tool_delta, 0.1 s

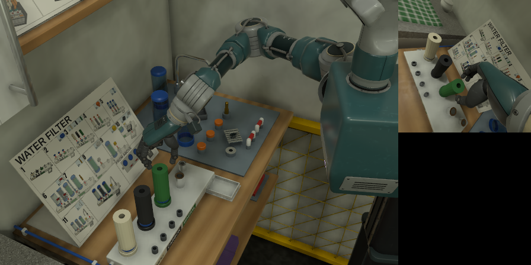R -117 779 821, 1 100 -1, -99 1 -16, 47, tips 15 15 125, 25 77 126, 6 77 126, -10 42 57, -22 41 52. Base. Camera 962, -1 64 77, 100 2 0

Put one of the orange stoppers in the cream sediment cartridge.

R464473487499500512506t500497500i499504500m500503500r500499504l501497504 B500500500
